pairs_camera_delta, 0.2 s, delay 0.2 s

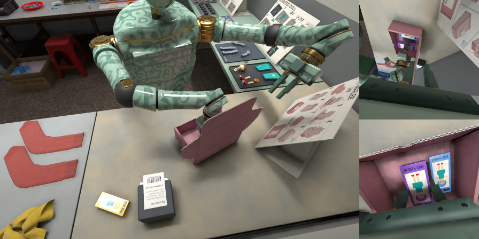R 127 60 729, 4 60 80, 87 -41 27, 51. L 339 -94 574, -54 72 44, 47 69 -55, 24. Base. Camera 681, -3 -61 -79

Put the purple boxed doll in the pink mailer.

R: position x=+2 y=+24 z=+32 rotation rx=-0.1 ry=+0.1 rz=-0.1 grip=-3 | L: position x=+0 y=+0 z=+0 | base forward=+0 left=+0 turn_left=+0.0
